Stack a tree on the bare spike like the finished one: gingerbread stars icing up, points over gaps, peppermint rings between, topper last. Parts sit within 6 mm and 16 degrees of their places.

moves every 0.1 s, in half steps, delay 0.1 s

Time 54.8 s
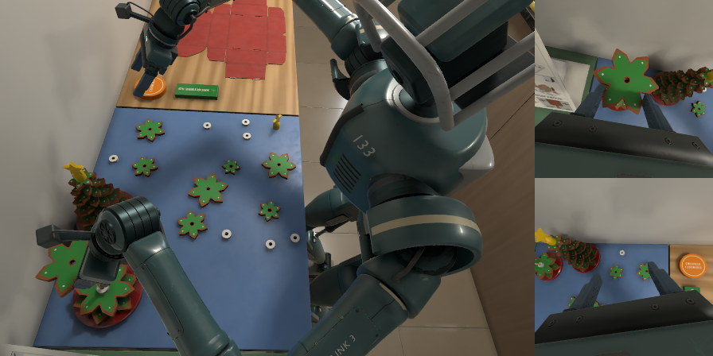C557 R429647410444582486475500597081e514607470 L425657302443582501502500600067e503633248

hold
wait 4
L497504503
L495510504
L495516504
L498520501
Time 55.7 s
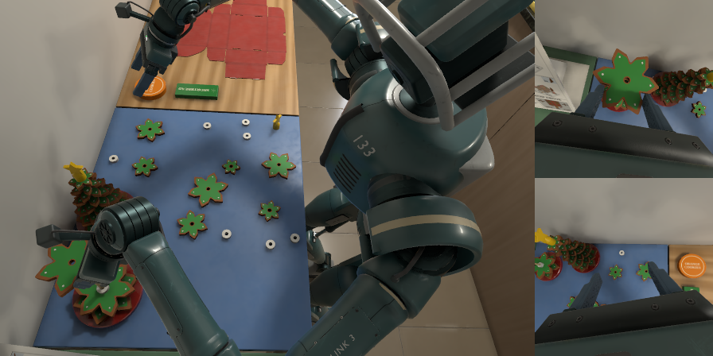C557 R429647410444582486476500597081e514607470 L424658303443582501502500600067e503634248

L500526500
L500534500
L501552502
L501570502501500502500
L501586502
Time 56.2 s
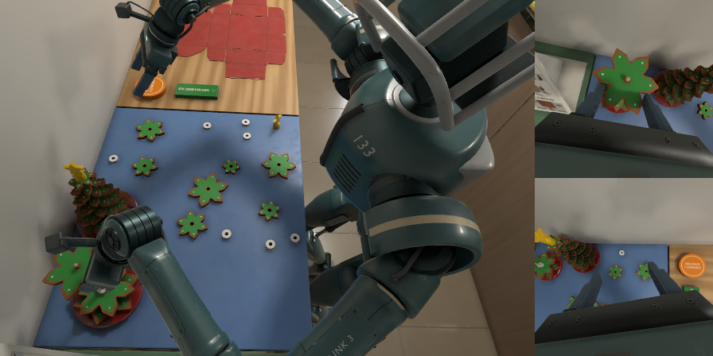C557 R429647410444582486476500597081e514607470 L424668303443582501502501600067e505639248

L501594502e510528497
L501594502e508530501
L501586502
L504564502
L501540502
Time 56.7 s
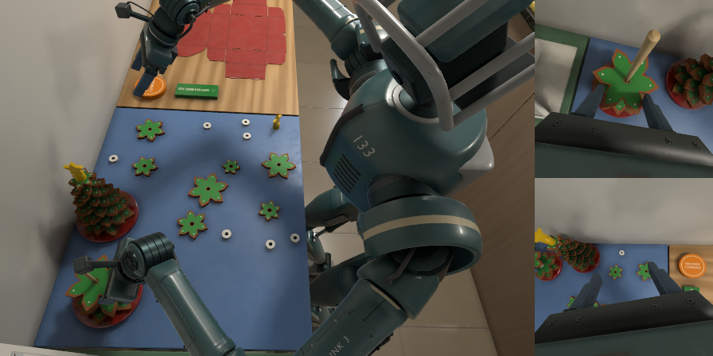C557 R429647410444582486476500597081e514607470 L424690303442582501502500600067e507646248

L501522502
L501512502
hold
L501502502
hold
